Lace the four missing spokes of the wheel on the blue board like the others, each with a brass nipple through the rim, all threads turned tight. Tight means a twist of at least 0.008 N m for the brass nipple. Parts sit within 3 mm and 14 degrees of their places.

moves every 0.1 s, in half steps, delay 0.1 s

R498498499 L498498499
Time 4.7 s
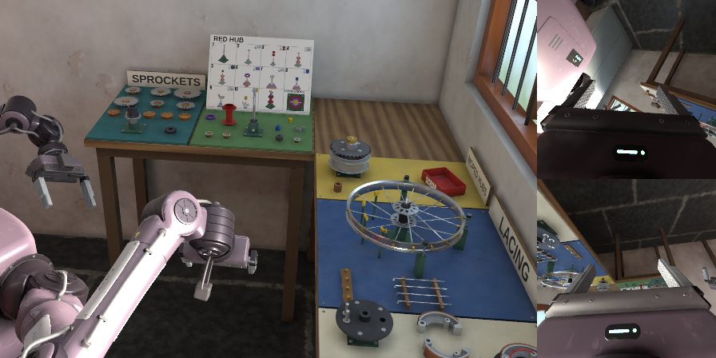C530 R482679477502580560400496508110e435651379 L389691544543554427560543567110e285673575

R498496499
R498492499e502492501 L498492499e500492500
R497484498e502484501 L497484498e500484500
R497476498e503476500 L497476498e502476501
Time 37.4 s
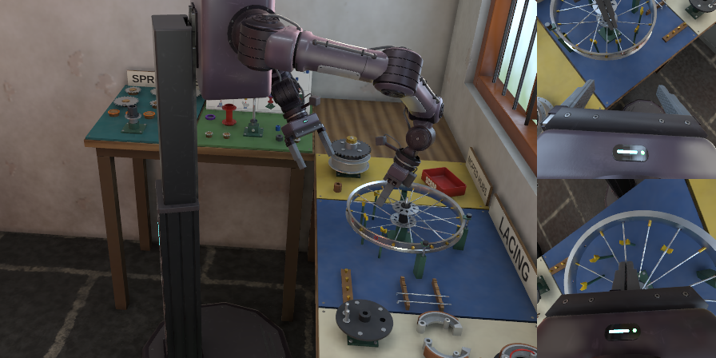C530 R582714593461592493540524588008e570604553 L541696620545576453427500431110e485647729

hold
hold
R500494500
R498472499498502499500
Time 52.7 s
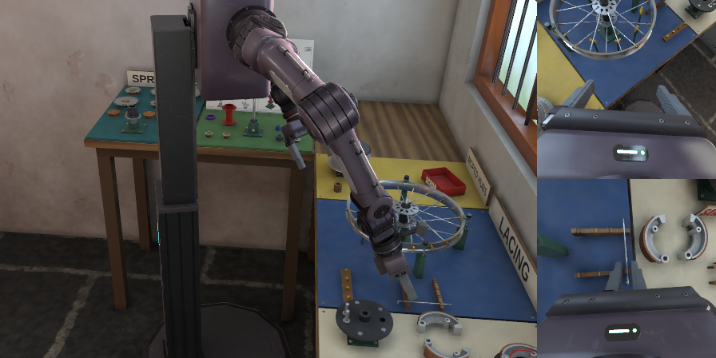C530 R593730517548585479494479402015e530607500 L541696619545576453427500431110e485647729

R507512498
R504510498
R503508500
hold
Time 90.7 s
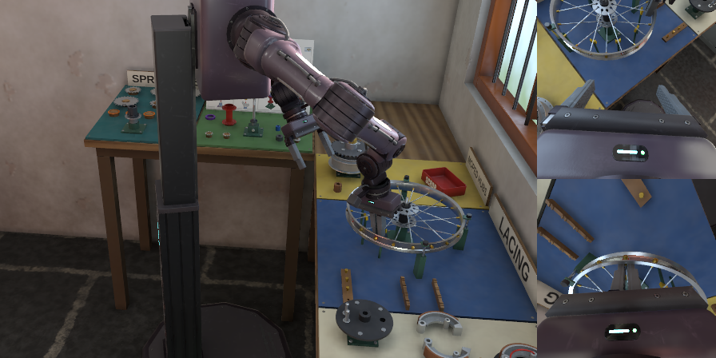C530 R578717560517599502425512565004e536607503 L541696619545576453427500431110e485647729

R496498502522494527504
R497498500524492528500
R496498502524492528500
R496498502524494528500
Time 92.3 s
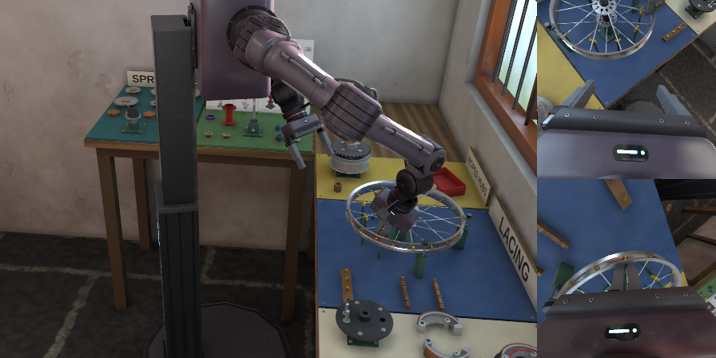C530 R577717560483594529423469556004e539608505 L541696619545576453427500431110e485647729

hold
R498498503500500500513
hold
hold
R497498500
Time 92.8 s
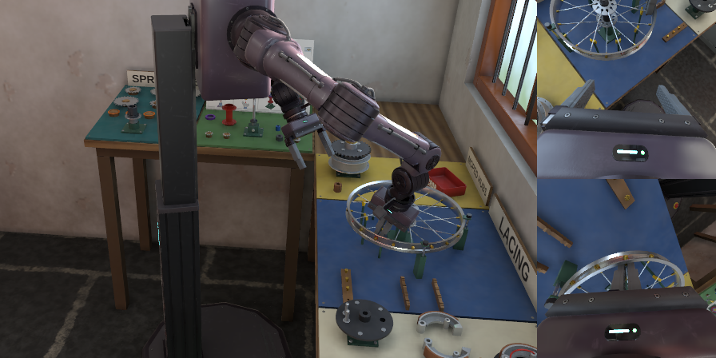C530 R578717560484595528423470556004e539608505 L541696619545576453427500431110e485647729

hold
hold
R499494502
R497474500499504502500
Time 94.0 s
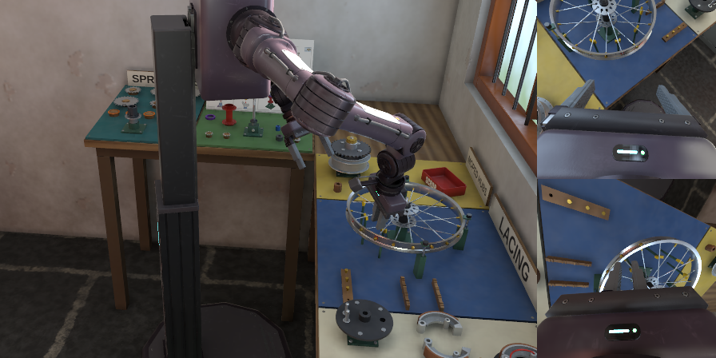C530 R574704555501597525482475595017e522600496 L541696619545576453427500431110e485647729

R485492483500572503500
R483496482503572502500
R485500481506572502500
R485502481509572502500
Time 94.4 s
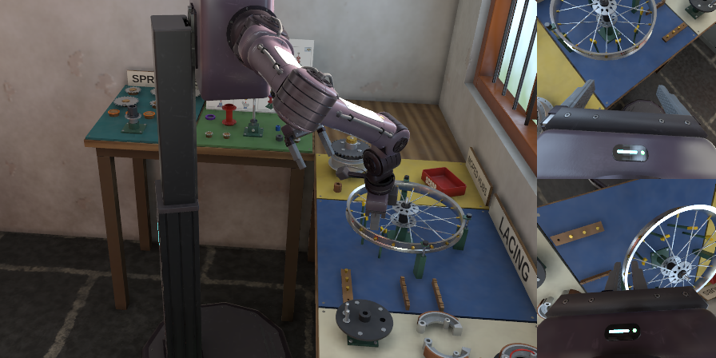C530 R571703551512597522535475590017e514596493 L541696619545576453427500431110e485647729

R483504482510572500500e462488491
R483502482510572500500e463492492
R485502481509572502500e468492493
R486502479509570502500
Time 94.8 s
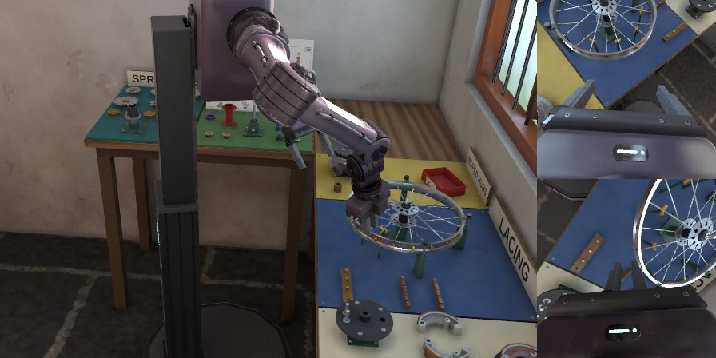C530 R568704547523595520577470556017e506594492 L541696619545576453427500431110e485647729

R485504481510570500500
R482506478513572500500
R485504481516570499500
R483508482520568497500
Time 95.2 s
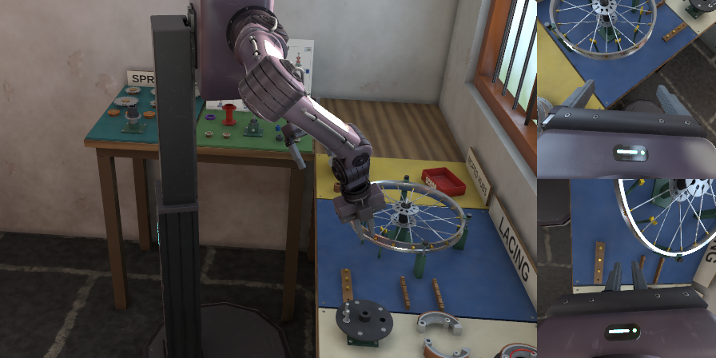C530 R565705542532594513594467506017e500591491 L541696619545576453428500431110e485647729

R483510482522568494500
R485510483523568493500e476498499
R486510482526566492500e480500500
R486510482527566491500e490496500
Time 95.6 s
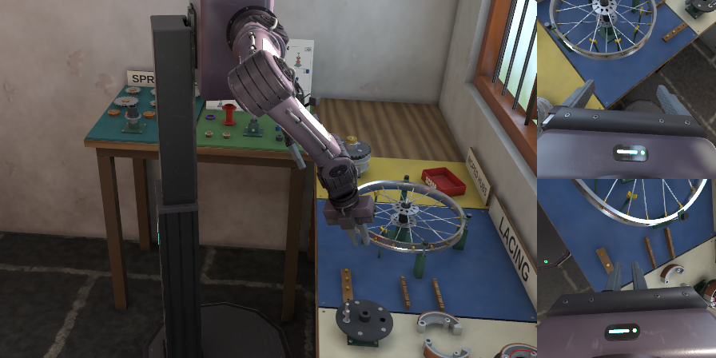C530 R562708538542590510582467453017e496590491 L541696619545576453427500431110e485647729

R485512481526566492500e503496500
R483512482526566492500e522498502
R486512482527564491500e534498501
R486518482527562491500e543510503
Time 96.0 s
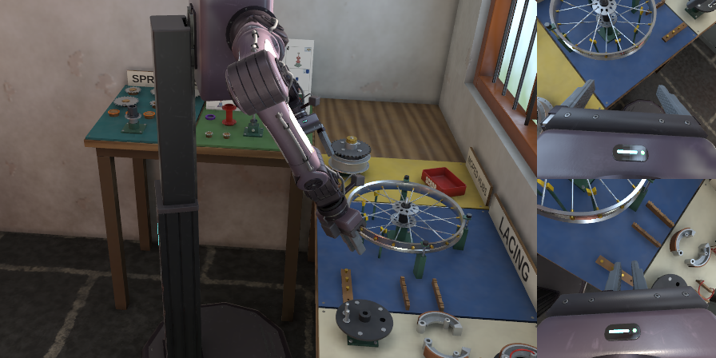C530 R559710533551586504545477414017e499589491 L541696619545576453428500431110e485647729

R486526482529560489500e549524505
R488538483527556488500e558538507
R493546487524548488500
R499546494516528492500
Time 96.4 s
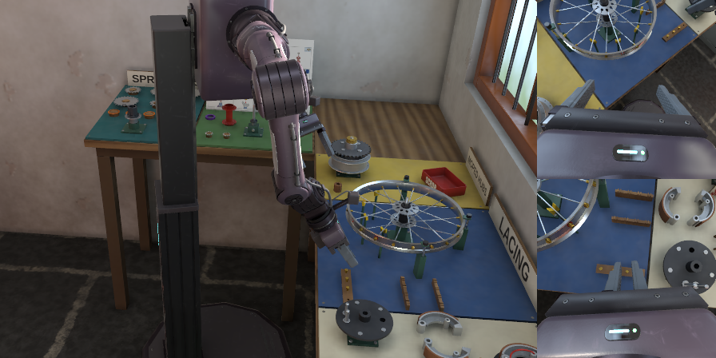C530 R557718529558581497502495400017e511597492 L541696619545576453428500431110e485647729

R504542498
R503530500500502500500
R499518502
R496512502
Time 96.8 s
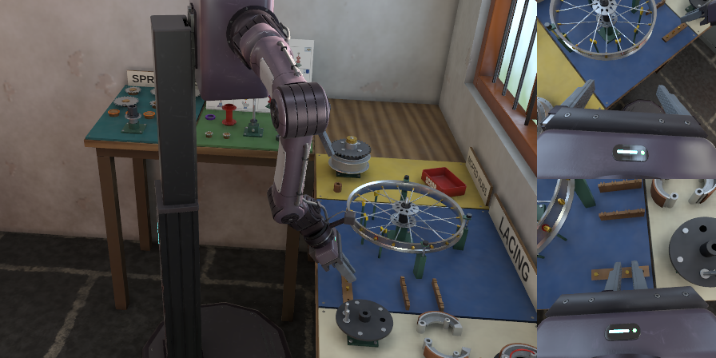C530 R558726528560580496494500400017e516604494 L541696619545576453428500431110e485647729

R496510502
R497508500
R499508502
R499504502
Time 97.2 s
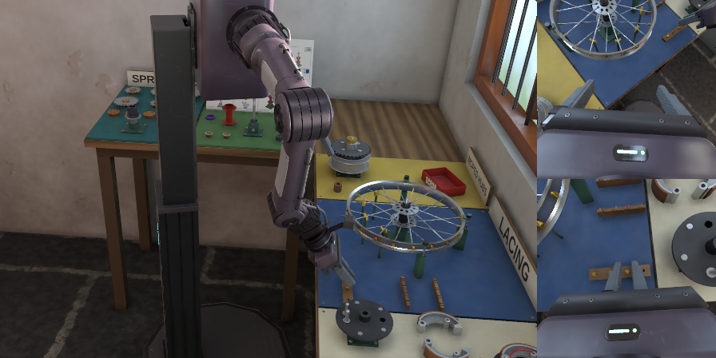C530 R557729528560580496494500400017e518606495 L541696619545576453427500431110e485647729

hold
hold
hold
R498502503
R498506503
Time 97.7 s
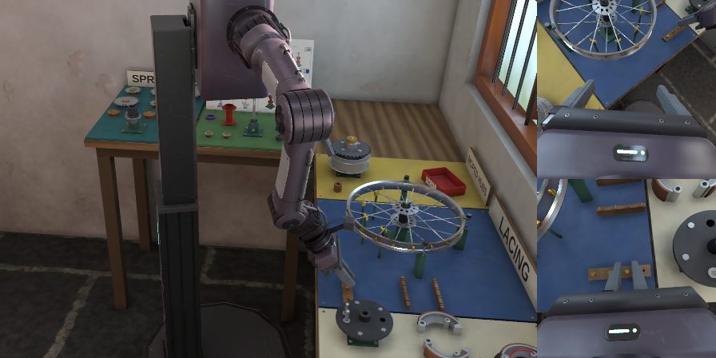C530 R557729528560580496494500400017e518606495 L541696619545576453427500431110e485647729

R497508500
R497508500
R499508502
R499508502
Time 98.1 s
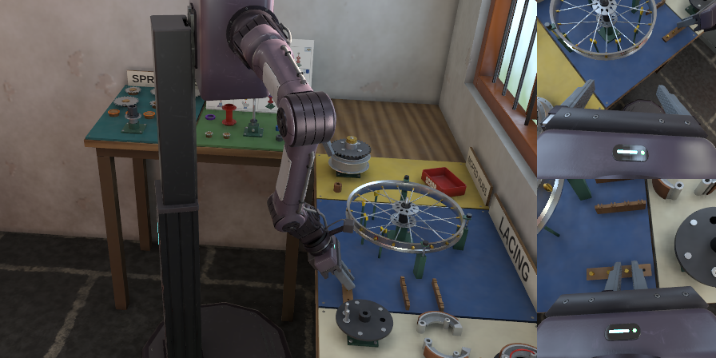C530 R557731529560580496494500400017e519608496 L541696619545576453428500431110e485647729

R499506502
R497504500e497506500
Re496504499
hold
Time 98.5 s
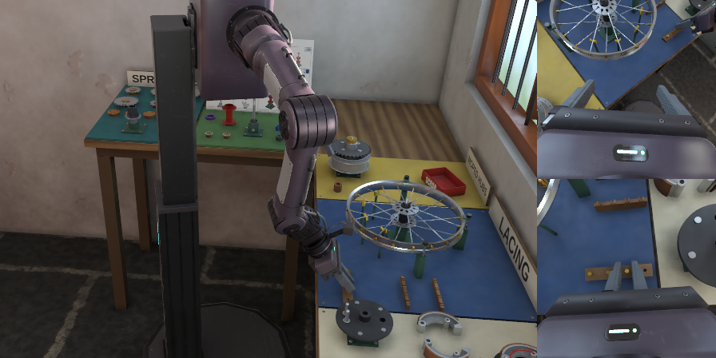C530 R557733528560580496494500400017e519609496 L541696619545576453427500431110e485647729

hold
hold
R499498502500500500483
hold
hold
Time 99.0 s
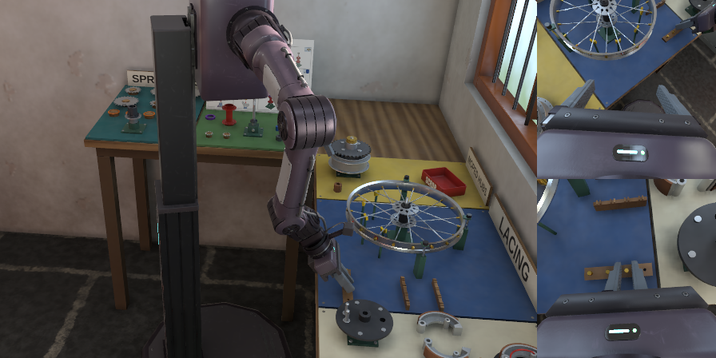C530 R557733528560580496494500400015e519609496 L541696619545576453427500431110e485647729

hold
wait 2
R498496503
R498476503496494499500
R496458505488486499500
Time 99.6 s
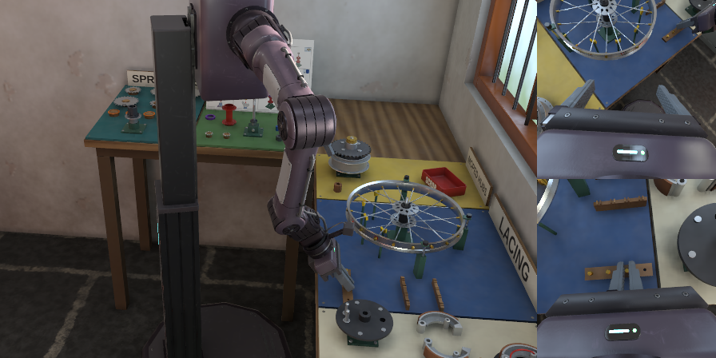C530 R557732529560580496494500400008e518608495 L541696619545576453427500431110e485647729

R494456511477468497500
R495464516462450496500
R495470519456442494500
R494474521455442496500
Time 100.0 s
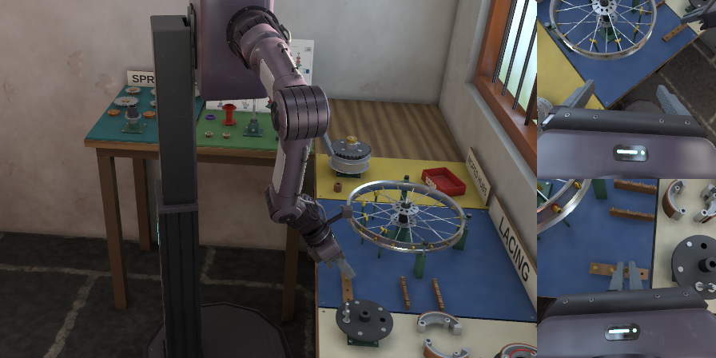C530 R557723531562578497522478405008e515604494 L541696619545576453427500431110e485647729

R493478522454442494500
R494480528452444493500
R491484531451444492500
R491488534450444489500
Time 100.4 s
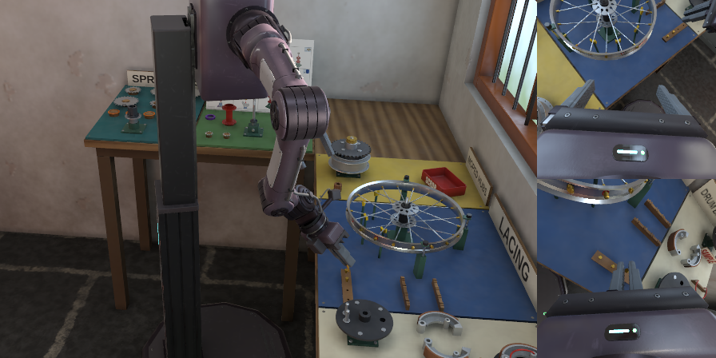C530 R556719536566575497557448436008e516606494 L541696619545576453428500431110e485647729

R493490535450444489500
R490490535449446491500
R492488537450446489500e503536510
R492490537450444489500
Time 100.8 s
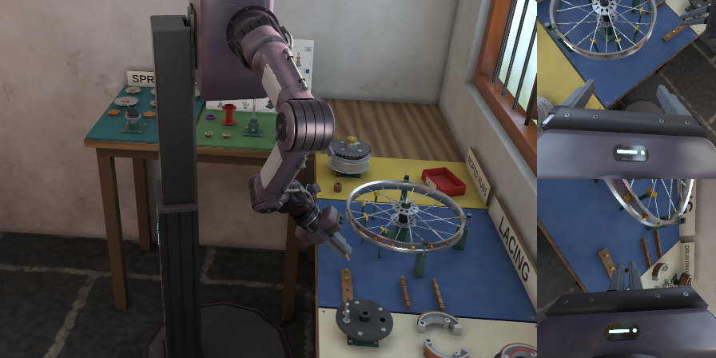C530 R555717544571570499569429487008e519614497 L541696619545576453428500431110e485647729

R489492537447444490500e497534510
R491492538449448488500e496538512
R489496537447450487500e487544513
R491498538444450484500e476548512
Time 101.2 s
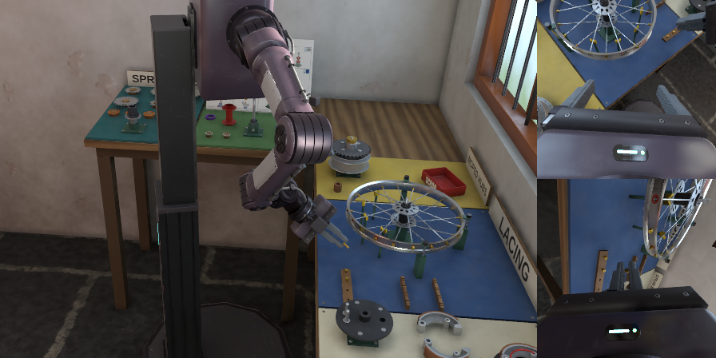C530 R553715552576565503558430542008e517622499 L541696619545576453427500431110e485647729

R489500537443452482500e466550511
R490502535443454482500e457548513
R491502538442456480500e452546513
R491502538443456479500e449540514
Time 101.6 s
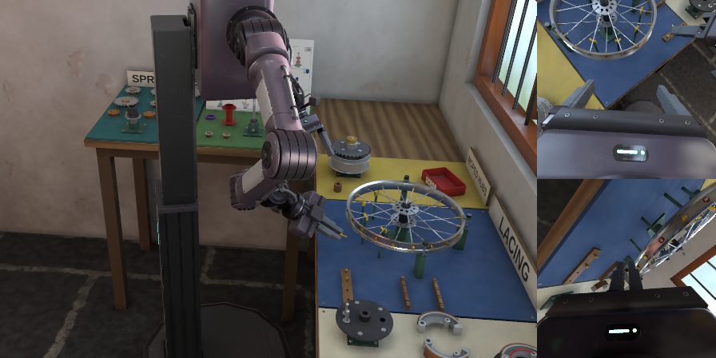C530 R552716560582557505528453583008e508633502 L541696619545576453427500431110e485647729

R491504538445456480500e450532512
R489506540446456481500e452528513
R489514540446460481500e451530518
R495518539452466480500e452532523
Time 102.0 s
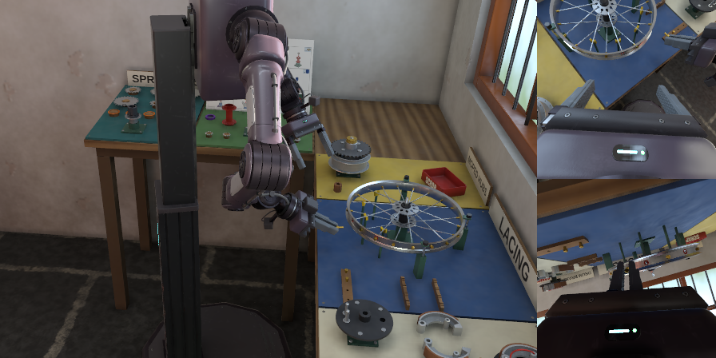C530 R550717568587548511493491599008e497640506 L541696619545576453427500431110e485647729

R510512533467478487500e468522518
R522504524482488494500e491514511
R523498516492494497500
R519496507
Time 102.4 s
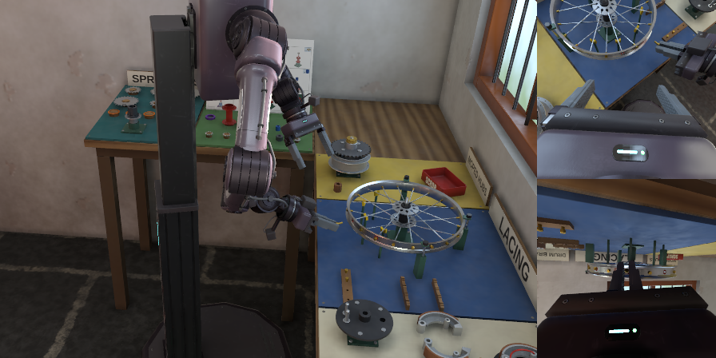C530 R553720574589543514479514597008e494644509 L541696619545576453427500431110e485647729

R512496504
R508496503
hold
hold
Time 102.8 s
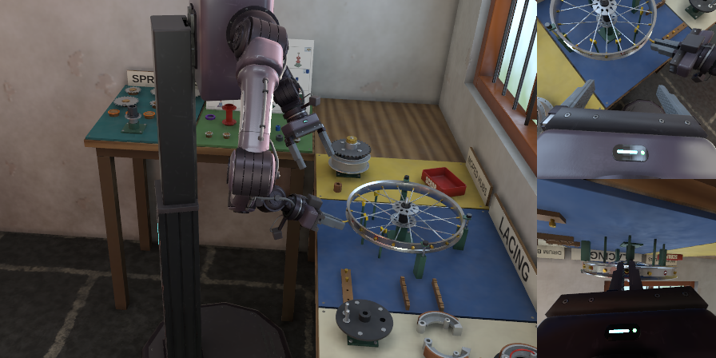C530 R556719575589543514478514597008e495644509 L541696619545576453427500431110e485647729

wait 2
R500500500
R503500500
R504500501
R503498502
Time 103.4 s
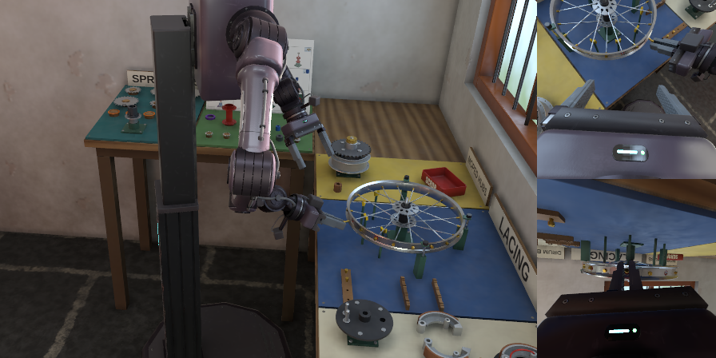C530 R557719575589543514478514597008e495644509 L541696619545576453427500431110e485647729

R503498502
R503498502
R503498502
R503496502
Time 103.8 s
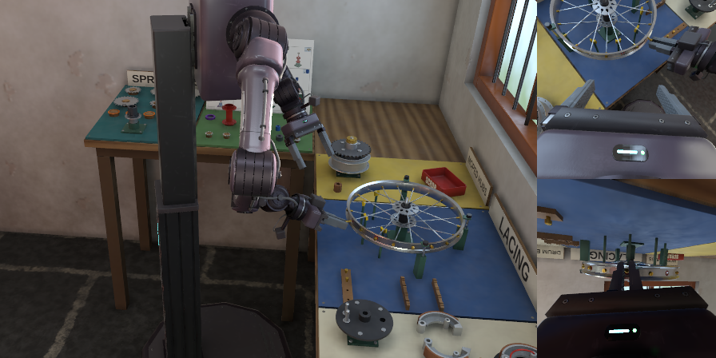C530 R558719576589543514478514597008e495644509 L541696619545576453428500431110e485647729

R506496502
R508498503
R508498503
R506496502502500501500
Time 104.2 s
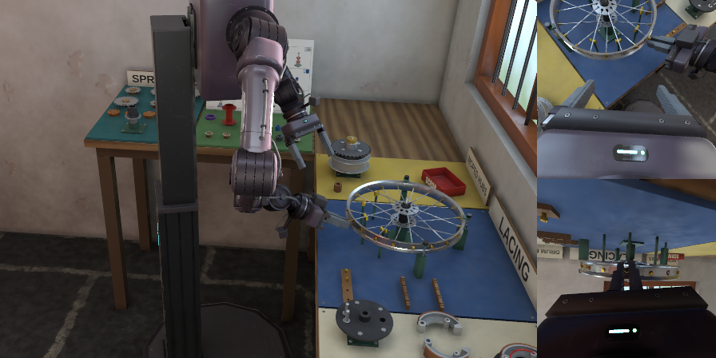C530 R560719576589543514478514597008e496644509 L541696619545576453428500431110e485647729

R503496502515496504500
R500500503528494506500
R500500503534494509500
R499498504535492510500
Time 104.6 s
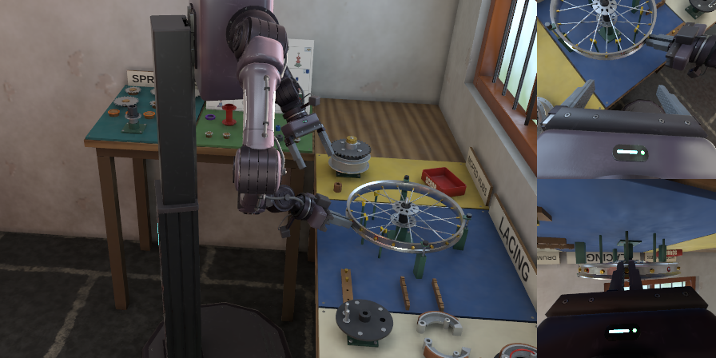C530 R561719577587543523475499597008e499639505 L541696619545576453427500431110e485647729

R498498503535492510500
R498498503535494510500
R498498503535494510500
R496498502535492510500
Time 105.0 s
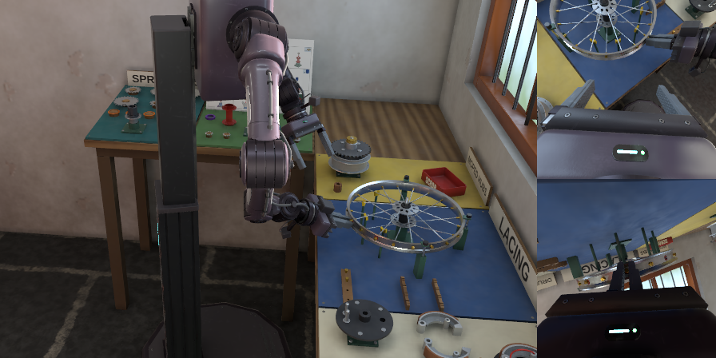C530 R561718577582541539471471591008e502634502 L541696619545576453428500431110e485647729

R496500502535492510500
R496500502535494510500
R496498502535494510500
R496498502531494509500
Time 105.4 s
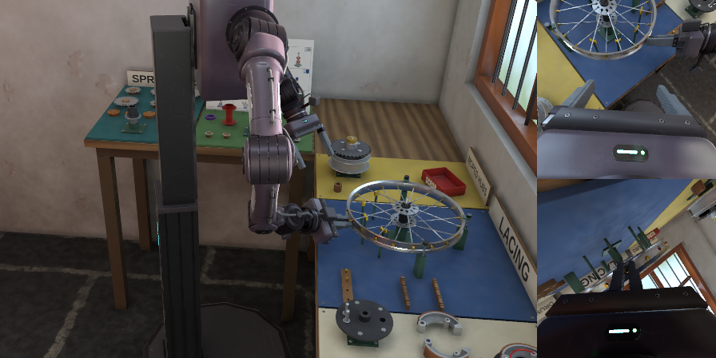C530 R560718577577533554469445578008e502632501 L541696619545576453427500431110e485647729

R496500502518496506500
hold
hold
R496502502500500500510
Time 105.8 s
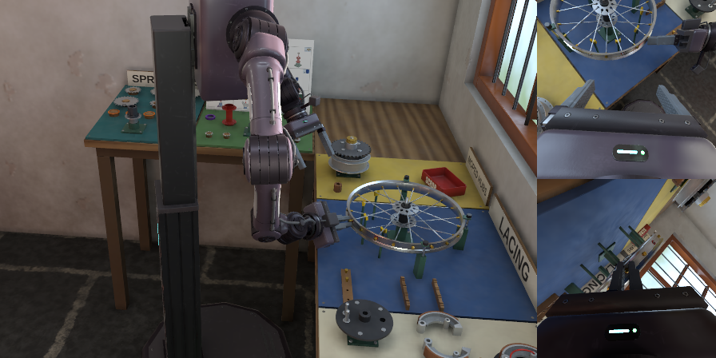C530 R560718577575529560469435570008e503632501 L541696619545576453427500431110e485647729

R496502502500500500508
hold
hold
hold
hold
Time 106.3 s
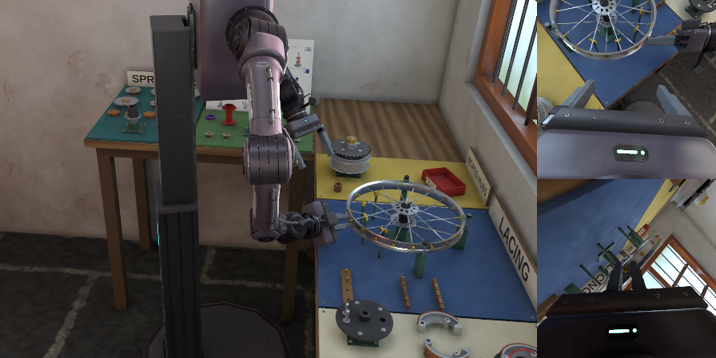C530 R560718578575529560469435570015e502632501 L541696619545576453427500431110e485647729

R497502500
R490502497498500503500
R479498494495502506500
R485478493485502516500
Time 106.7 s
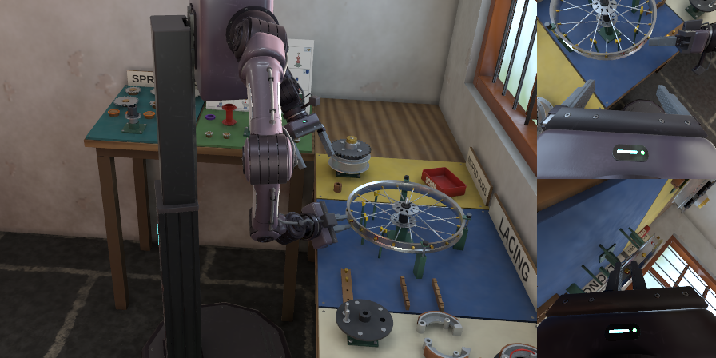C530 R558718577574532559471435571016e502631500 L541696619545576453428500431110e485647729

R495462496475504526500
R506458499469504534500
R509464502468502538500
R512474504467502540500
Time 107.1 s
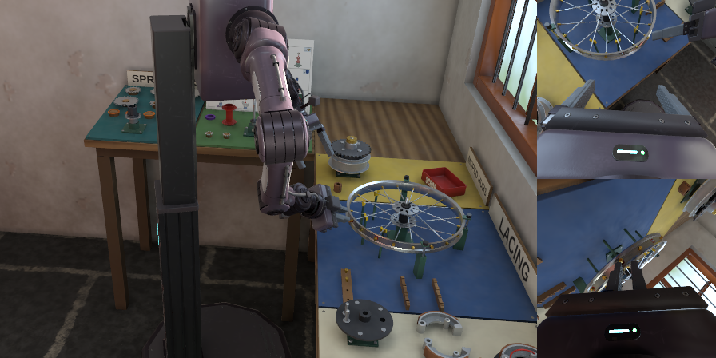C530 R558710576564560548488447584016e511612494 L541696619545576453428500431110e485647729

R511482506467504540500
R509488505469502534500
R508494503472500529500
R508498503474498528500
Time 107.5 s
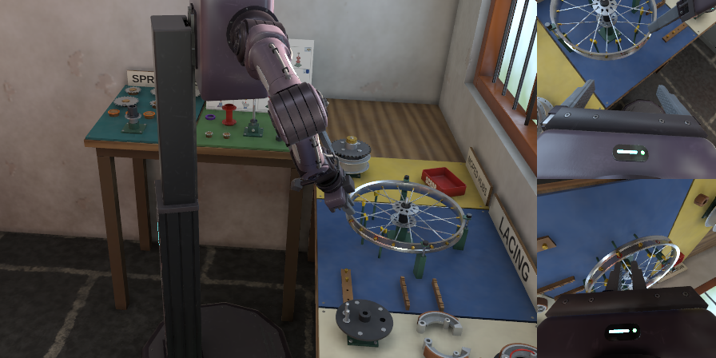C530 R562708577543586528502468595016e515604494 L541696619545576453428500431110e485647729

R509500502473492525500
R509502502473488522500
R506506502474482520500e532570527
R506510502477478517500
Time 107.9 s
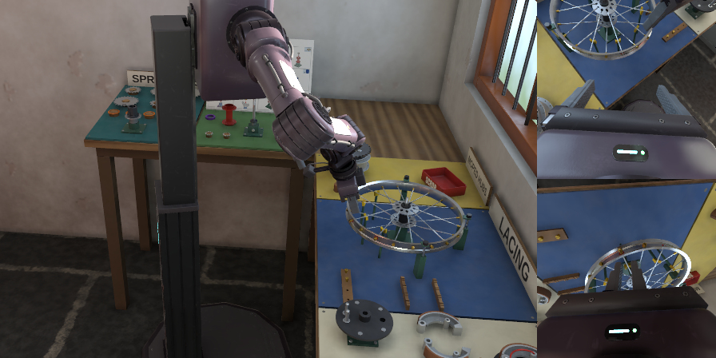C530 R564708577529594516497484599016e520616498 L541696619545576453428500431110e485647729

R505512504479476514500
R502512504481476511500
R502510504484478508500e533536533
R500510503487482507500e531526529
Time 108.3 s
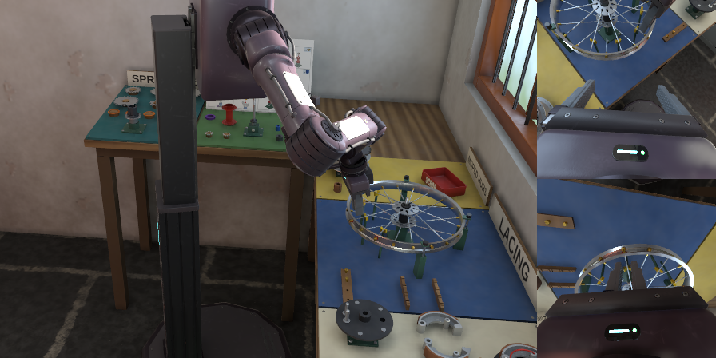C530 R566710578519598507481497598016e527626505 L541696619545576453427500431110e485647729

R502510501492488504500
R499512502
R496510499
R496508499
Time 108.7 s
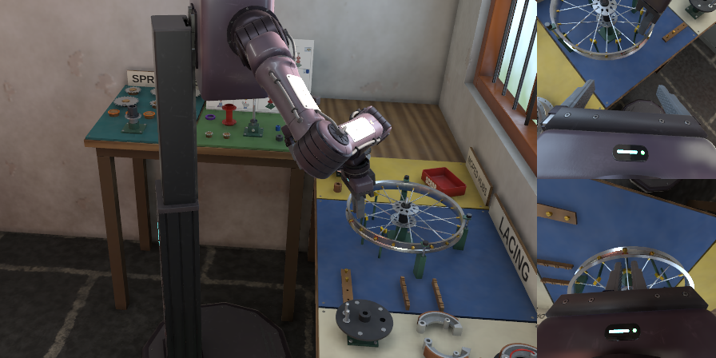C530 R566713578517598504475500597016e528629507 L541696619545576453428500431110e485647729

R497504500
hold
hold
R498498503500500500485
hold
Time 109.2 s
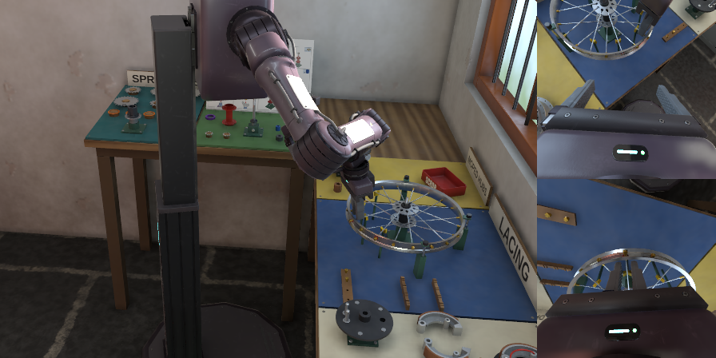C530 R566714578517598504475500597016e528629507 L541696619545576453428500431110e485647729

R497498500
hold
hold
hold
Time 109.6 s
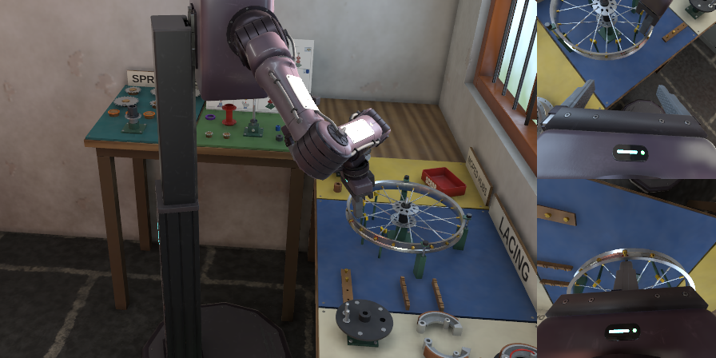C530 R566714578517598504475500597000e528629507 L541696619545576453427500431110e485647729

R498500503500502500500
R497502508500506500500
R495506509500506500500
R496510505
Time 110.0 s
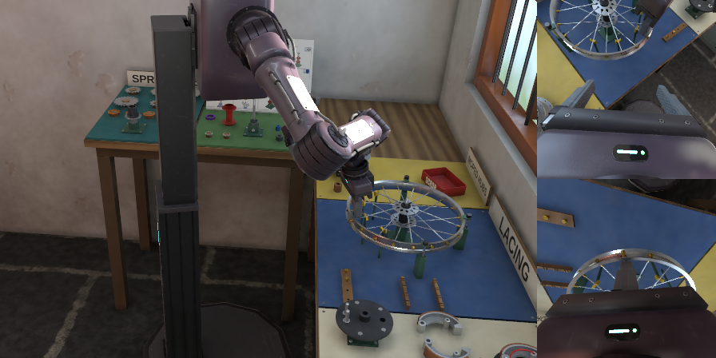C530 R566714579517599504478500598000e529630508 L541696619545576453427500431110e485647729

R500510497498498499500
R501504488498490499500
R503504482500486500500
R503504480500486500500
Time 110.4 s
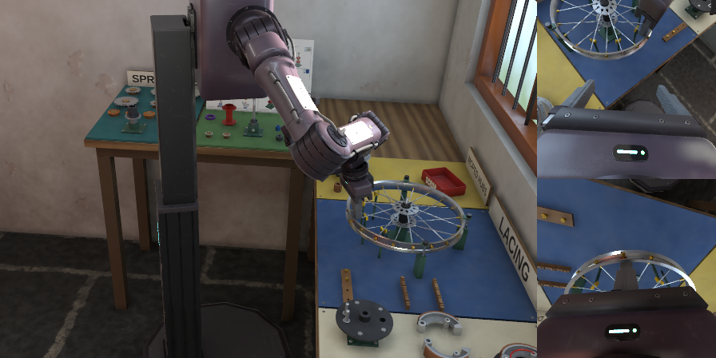C530 R566715578517598505473500596000e528629506 L541696620545576453427500431110e485647729

R502500484
R501494493
R495492506500506500500
R491492521500516500500
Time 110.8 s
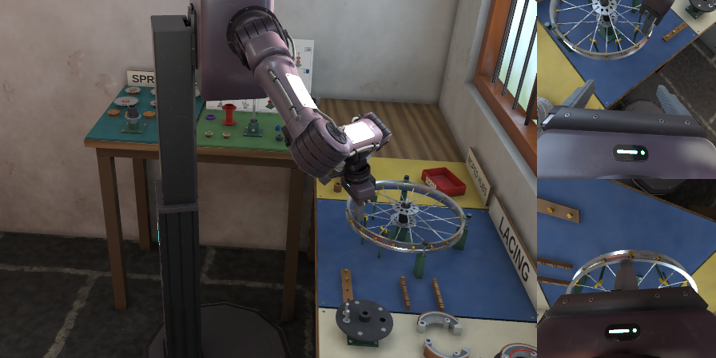C530 R567715576516599505472500596000e528627505 L541696619545576453428500431110e485647729

R493500522500516500500
R496508512498508499500
R498510499498500499500
R500504490500492500500
